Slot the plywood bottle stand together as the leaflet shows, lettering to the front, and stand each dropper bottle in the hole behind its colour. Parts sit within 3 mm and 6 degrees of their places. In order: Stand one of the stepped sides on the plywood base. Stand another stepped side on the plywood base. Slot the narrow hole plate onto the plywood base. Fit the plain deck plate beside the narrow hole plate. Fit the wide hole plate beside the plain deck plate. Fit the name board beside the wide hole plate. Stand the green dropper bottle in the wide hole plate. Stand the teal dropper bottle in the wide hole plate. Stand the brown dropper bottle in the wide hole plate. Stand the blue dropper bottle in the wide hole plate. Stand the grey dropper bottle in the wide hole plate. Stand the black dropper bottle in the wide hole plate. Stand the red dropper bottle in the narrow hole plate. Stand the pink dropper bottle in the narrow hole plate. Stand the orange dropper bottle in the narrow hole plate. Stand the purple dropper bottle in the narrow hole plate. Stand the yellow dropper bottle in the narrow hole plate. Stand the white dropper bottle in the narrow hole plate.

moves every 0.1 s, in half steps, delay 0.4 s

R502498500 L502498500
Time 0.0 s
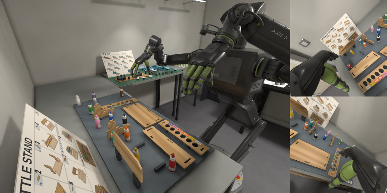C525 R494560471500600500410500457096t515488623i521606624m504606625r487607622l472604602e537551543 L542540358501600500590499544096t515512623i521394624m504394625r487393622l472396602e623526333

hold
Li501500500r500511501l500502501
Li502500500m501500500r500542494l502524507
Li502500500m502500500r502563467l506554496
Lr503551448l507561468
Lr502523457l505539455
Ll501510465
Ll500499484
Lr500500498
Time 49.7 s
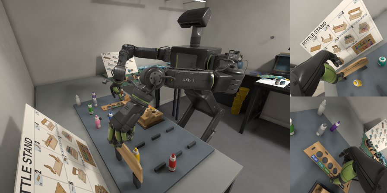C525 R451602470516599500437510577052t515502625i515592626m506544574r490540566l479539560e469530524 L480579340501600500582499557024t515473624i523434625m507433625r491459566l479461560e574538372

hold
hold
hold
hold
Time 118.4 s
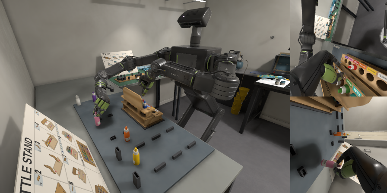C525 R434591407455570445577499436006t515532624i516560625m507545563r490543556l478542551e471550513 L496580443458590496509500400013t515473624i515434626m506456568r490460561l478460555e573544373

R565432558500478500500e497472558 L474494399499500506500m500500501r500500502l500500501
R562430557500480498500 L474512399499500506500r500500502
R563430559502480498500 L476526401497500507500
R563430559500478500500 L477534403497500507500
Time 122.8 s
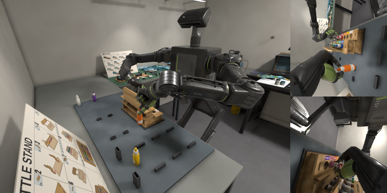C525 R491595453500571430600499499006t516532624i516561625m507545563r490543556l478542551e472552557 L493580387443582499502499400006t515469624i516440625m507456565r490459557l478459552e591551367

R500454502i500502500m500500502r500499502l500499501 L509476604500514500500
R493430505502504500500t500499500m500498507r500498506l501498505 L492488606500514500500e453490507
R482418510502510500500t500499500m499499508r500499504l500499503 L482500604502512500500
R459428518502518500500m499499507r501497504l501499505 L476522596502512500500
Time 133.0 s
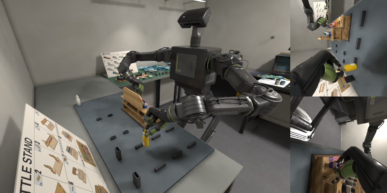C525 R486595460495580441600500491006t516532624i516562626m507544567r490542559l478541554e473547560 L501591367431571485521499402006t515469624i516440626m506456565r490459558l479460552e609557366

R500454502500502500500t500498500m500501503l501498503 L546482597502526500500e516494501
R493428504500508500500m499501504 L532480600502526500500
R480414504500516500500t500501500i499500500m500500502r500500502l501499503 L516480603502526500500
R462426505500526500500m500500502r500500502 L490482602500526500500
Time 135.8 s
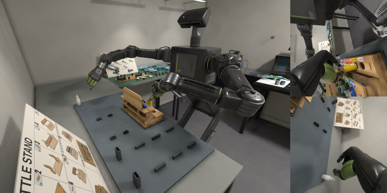C525 R409581470443582497503498400013t515527625i515566625m507543574r490540566l478539560e472536558 L507586431434571524466501406006t515469624i516440626m506455563r490457556l478458551e596560368

R430522506500530502500
R448530506500520502500
R470530504
R488520502500502500500
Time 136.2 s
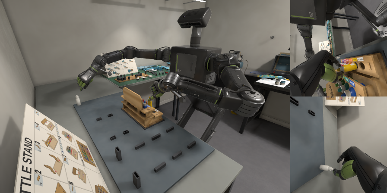C525 R392583472445582515472499404013t515527625i515566625m507543574r490540566l478539560e469536547 L507586431434571524466501406006t515469624i516440626m506455563r490457556l478458551e596560368

hold
hold
Lt502487496
R502500500
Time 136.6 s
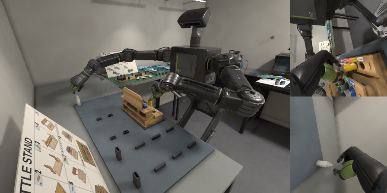C525 R380588473448582523458499409013t515527625i515566625m507543574r490540566l478539560e468540536 L507586431434571525466501406006t515469624i516440626m506455563r490457556l478458551e596560368

R504510501 L504498501502500502500
R506520501500500502500 L505500503
R504526501e501504496 L505502503502500502500
R502526502t500506500i500495500e500508492 L502504502
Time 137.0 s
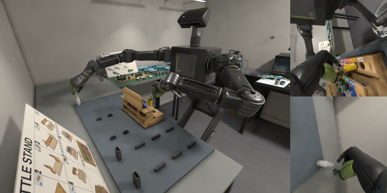C525 R379590473448582524457499410013t515527625i515566625m507543574r490540566l478539560e468541535 L507586431434571525466501406006t516469624i516440626m506455563r490457556l478458551e596560368

R502516500 L502508500
R504510499t500506500i500495500 L502510500
R504502499i500497500
Rt501505498i501495498 L502500500
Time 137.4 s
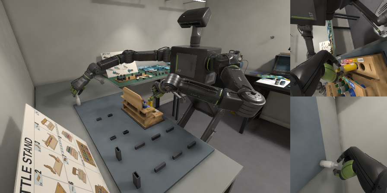C525 R380595473448582524457499410013t515527625i515566625m507543574r490540566l478539560e468542535 L508586432434570526466502406006t516468624i516440626m506455563r490457556l478458551e596561368

Rt502509497i502491497m500500497r500500498l501501498
Rt502512496i502488496r500500497
Ri502489497m500500497l501501497 L502498502
Rm500500497r500500497
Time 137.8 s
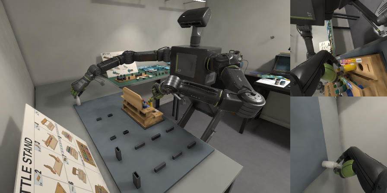C525 R380598473447582524457499410006t514532625i515563626m507543574r490540566l478539560e468543535 L508588432433570526466502406006t516468624i516440626m506455563r490457556l478458551e597562368

R502494502m500500497r500500497l501500498 L502500502
R504476501m500500497l500500498 L502512500
R512454498m500500497r500500497l500500498 L502526500
R531430490 L502534500
R553420481498498500500m500500497r500501497l500501498 L502534502
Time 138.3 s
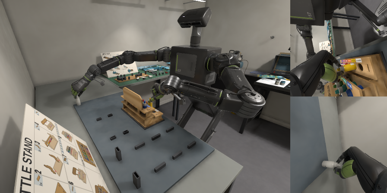C525 R380598473448582524457499410005t515533624i516562625m507544570r490540562l479540556e468543535 L508588432433570526466502406006t516468624i516440626m506455563r490457556l478458551e597562368

R571422476e504456530 L504524501
R580430474500498500500m500500497r500501498l500501498 L502514500t501491498i501509497
R584438471502496500500 L502504500t500497499i500503499
R588444470 L502498500t500501500i500499500
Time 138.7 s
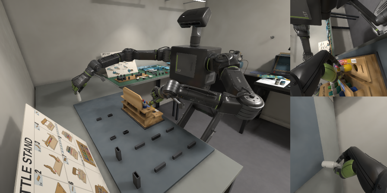C525 R384587472447582523458499409005t515533624i516562625m507544566r490540559l479540554e468539538 L507594431433570526466502406006t516468624i516440626m506455563r490457556l478458551e597564369

R590448470500498498500t502511497m500501499r500501499l500501499 L502496500t500503500i500497500
R592450469500496498500 L502492500t500505500i500495500
R594454469e505470497 L502476502t500506500i499493499m500502503r500500503l500501504
R596456471502496500500e506466491 L504454499500498500500m500503505r500501504l500501503e496476493
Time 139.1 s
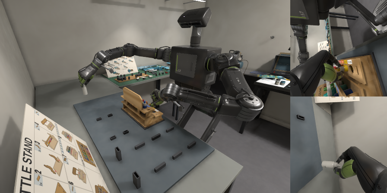C525 R401573465446581522460498408005t515533624i516562625m507544563r490541557l478541552e469531544 L508597432433570526466502406007t516469624i516439626m506455563r490457556l478458551e598566369

R596458471 L508432490500492498500t499514500i499485499m500501507r500502507l501502505e504460487
R596458471500496500500 L516418478501486496500t500515500i500483500m500500504l500500503
R598464470 L531424459500478492500t500513500m500499506r500499503l500500503
R598466468500496498500 L543440440502470487500t500506500i500494500r500500502l500500503
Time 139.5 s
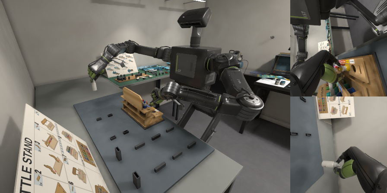C525 R421563459446582520462498407005t515533624i516562625m507545563r490542556l478542551e470525546 L508594432433570526466502406015t516475624i516433626m506457565r490458558l478459553e598565369

R599470466 L549454429501466485500r500500502l500500502
R600476468502498500500e507468454 L550464425501466485500
R599480466500496500500e512464447 L550468423502466487500r500501501l501501501
R599484466500496500500e513466442 L552470424502466487500r500501501l501501501
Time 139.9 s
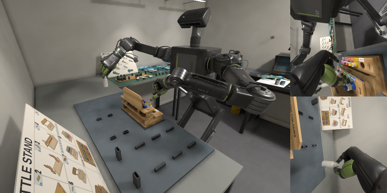C525 R442555452446582519465498406005t515533624i516562625m507545563r490542556l478542551e471519542 L512578424434573517479503402038t515490624i515416625m506457572r490459563l478460557e602556366

R599490464e515472434 L550470425501464485500
R599496464500496500500e518476429 L550470425501464485500
R598504462e522480426 L550470425501466485500
R597510462500496498500e527482421 L550470425501466485500
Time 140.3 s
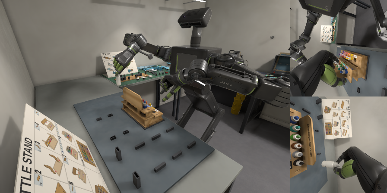C525 R460550445445582518467499406005t515533624i516562625m507545563r490542556l478542551e473512532 L522572409439579503502505400040t515491625i515416625m506457574r490459565l478460559e619549365

R593524463 L548470425501466485500
R589536464500496500500 L548472425499466486500
R581552468500496500500 L547480429500470488500
R572566471500496500500 L542490436500476490500
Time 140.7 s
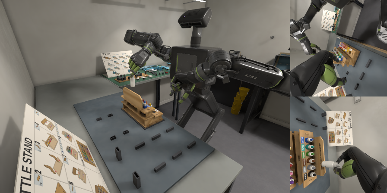C525 R485550435445582516470499405005t515533624i516562625m507545563r490542556l478542551e477506517 L534565389450586487532505405040t515491625i515416625m506457574r490460566l479461559e634543367

R555580479 L530506455501484494500
R540586484500498498500e521538443 L516520476499492496500
R523582493 L507516493
R512568498498498500500
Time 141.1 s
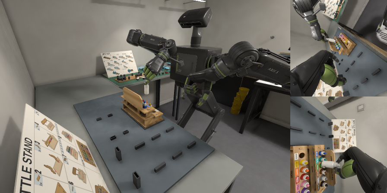C525 R503560427444582515472499404005t515533624i516562625m507545563r490542556l478542551e483507500 L545561372463590478554501416040t515491625i515416625m506457574r490460566l479461559e642540370

R506548501
R503528504
R501510504
hold
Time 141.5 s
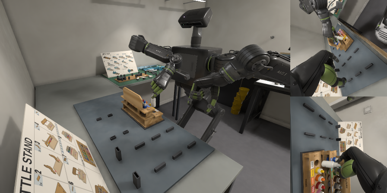C525 R511576423445582515473500404005t515533624i516562625m507545563r490542556l478542551e487515487 L549564366466591476558500419040t515491625i515416625m506457574r490460566l479461559e646540372

hold
Rt503511497r499501499
hold
R498498502
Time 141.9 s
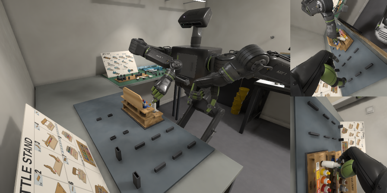C525 R511584423444582514474499403005t515533624i516562625m507545563r490542556l478542551e487519485 L549564367466591476558500419040t515491625i515416625m506457574r490460566l479461559e646540372

R496498503 L499496504
hold
L499498504
hold
hold
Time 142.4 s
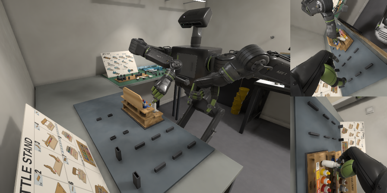C525 R511584423444582514474499403005t517533624i516562625m507545563r490543556l478542551e487519485 L549564367466591476558500419040t515491625i515416625m506457574r490460566l479461559e646540372

R501498506503500504500
R502498508505500507500
R501500506t500511497
R501502504
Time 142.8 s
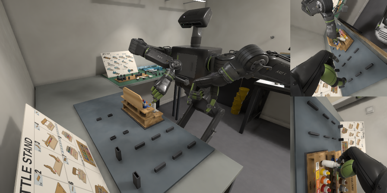C525 R511584423444582514474499403005t517533624i516562625m507545563r490543556l478542551e487519485 L549564367466591476558500419040t515491625i515416625m506457574r490460566l479461559e646540372

R500506502
R500506502
R500508502
R501508504
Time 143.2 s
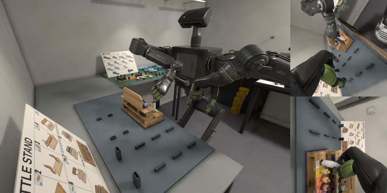C525 R511584424442580516474501403005t517533624i516562625m507545563r490543556l478542551e488519484 L549564367466591476558500419040t515491625i515416625m506457574r490460566l479461559e646540372

R501504504
hold
hold
R498494502
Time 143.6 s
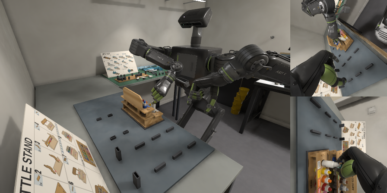C525 R511586424442580516474501403005t516533624i516562625m507545563r490543556l478542551e488520484 L549564367466591476558500419040t515491625i515416625m506457574r490460566l479461559e646540372

R498486502
hold
R501492504
hold
hold
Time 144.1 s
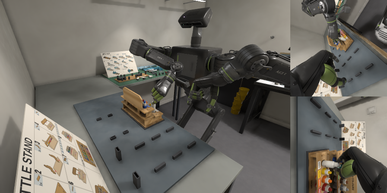C525 R511586424442580516474501403005t515533624i516562625m507545563r490543556l478542551e488520484 L549564367466591476558500419040t515491625i515416625m506457574r490460566l479461559e646540372

R501498504498500498500
R503498504495500497500
R503500504495500497500
R503504504
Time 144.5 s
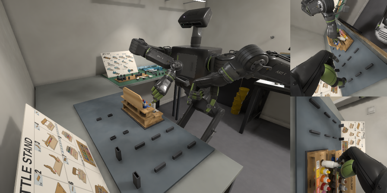C525 R511584424442580516474501403005t516533624i516562625m507545563r490543556l478542551e488519484 L549564367466591476558500419040t515491625i515416625m506457574r490460566l479461559e646540372

R500508502
R500508502e503500495
R500504502e504496497
hold
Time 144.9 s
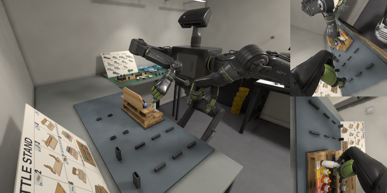C525 R511584424443581514474499403005t516533624i516562625m507545563r490543556l478542551e487520485 L549564367466591476558500419040t515491625i515416625m506457574r490460566l479461559e646540372

hold
hold
R501512504
R501528504
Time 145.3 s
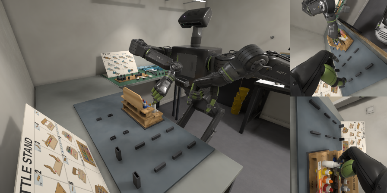C525 R511586424443581514474499403005t516533624i516562625m507545563r490543556l478542551e488520484 L549564367466591476558500419040t515491625i515416625m506457574r490460566l479461559e646540372

R500534502
R500534502e495536493
R500524502e495538495
R501516504t501508498i500491498e494528499
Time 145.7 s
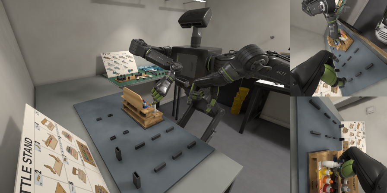C525 R511587424443581514474499403005t516533624i516562625m507545563r490543556l478542551e488520484 L549564367466591476558500419040t515491625i515416625m506457574r490460566l479461559e646540372

Rt500503499i500497499e498518498
R500496502t500499500i500501500
Rt500497500i501503500
R500494502t500496500i500504500
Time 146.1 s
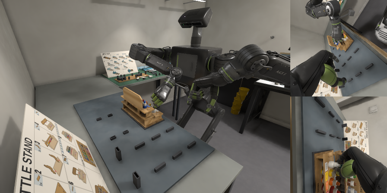C525 R511594424443581515474499404005t516533624i516562625m507545563r490543556l478542551e487527483 L549564367466591476558500419040t515491625i515416625m506457574r490460566l479461559e646540372

R501478504i500503500
R499456504t500495500i500504500m500499504r500499502l500499501
R494434509500496500500t500484500i500515500m500498507r500498506l501498505
R486422521502492498500t500482500i500517500m500498507r500499504l500499503e482448542
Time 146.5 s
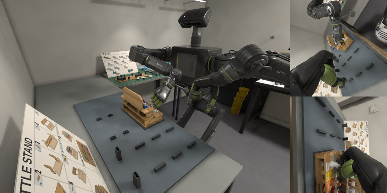C525 R511595424443581514474499404008t516531625i516564626m507545562r490543556l478542551e486529483 L549564367466591476558500419040t515491625i515416625m506457574r490460566l479461559e646540372

R465426542501486496500i499514500m499500506r500499507l501499505
R449438561501480496500m499501505l501499504
R439454573501478496500r500499505
R434464578501478494500l500499502
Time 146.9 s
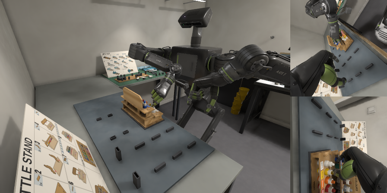C525 R511587425443581514475499403018t516524625i516571626m507543566r490542558l478541553e485525485 L549564367466591476558500419040t515491625i515416625m506457574r490460566l479461559e646540372

R434470578501478494500e468502655
R434474580501478496500m500500501l500500501e483508660
R435474582501478496500e500516663
R437474584501478494500
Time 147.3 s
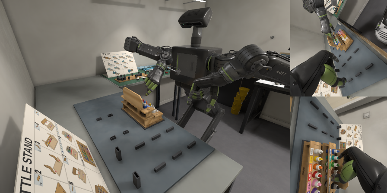C525 R501573436444583507488500401039t515510625i515584626m506543573r490540565l479539558e475517508 L548564367466591476558500419040t515491625i515416625m506457574r490460566l479461559e646540372

R438474586501478494500
R440472585501476496500
R442472589501476496500
R446474588501478496500
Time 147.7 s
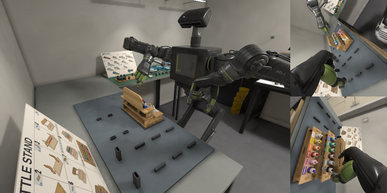C525 R487568453447585497506500400039t516510625i515585626m506544574r490540566l478539559e471519543 L549564367466591476558500419040t515491625i515416625m506457574r490460566l479461559e646540372

R451484583503482495500
R459494571504484497500
R473510550502490500500
R485520529
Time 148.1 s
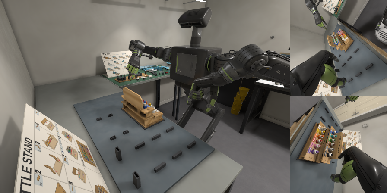C525 R474562471451587489523500403039t516510625i515585626m506544574r490540566l478539559e480527573 L549564367466591476558500419040t515491625i515416625m506457574r490460566l479461559e646540372

R493516514
hold
hold
hold
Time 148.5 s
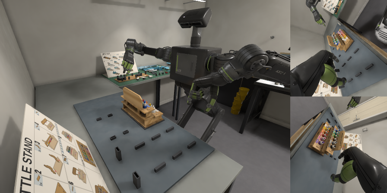C525 R466561486455588484533500406039t516510625i515585626m506544574r490540566l478539559e489534587 L549564367466591476558500419040t515491625i515416625m506457574r490460566l479461559e646540372

hold
hold
R502500498
hold
hold
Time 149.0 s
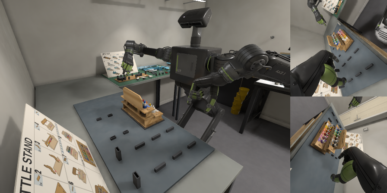C525 R465563487454588484534501406039t516510625i515585626m506544574r490540566l478539559e490535588 L549564367466591475558499419040t515491625i515416625m506457574r490460566l479461559e646540372

hold
hold
hold
hold
hold
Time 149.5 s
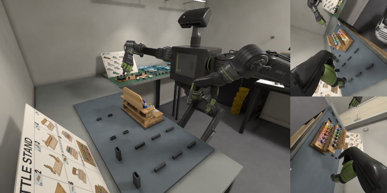C525 R465563487454588484534501406039t516510625i515585626m506544574r490540566l478539559e490535588 L549564367466591475558499419040t515491625i515416625m506457574r490460566l479461559e646540372

hold
hold
hold
hold
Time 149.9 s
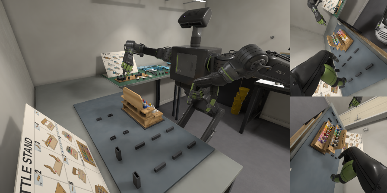C525 R465563487454588484534501406039t516510625i515585626m506544574r490540566l478539559e490535588 L549564367466591475558499419040t515491625i515416625m506457574r490460566l479461559e646540372

hold
hold
hold
hold
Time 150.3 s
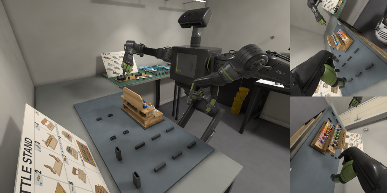C525 R465563487454588484534501406039t516510625i515585626m506544574r490540566l478539559e490535588 L549564367466591475558499419040t515491625i515416625m506457574r490460566l479461559e646540372

done
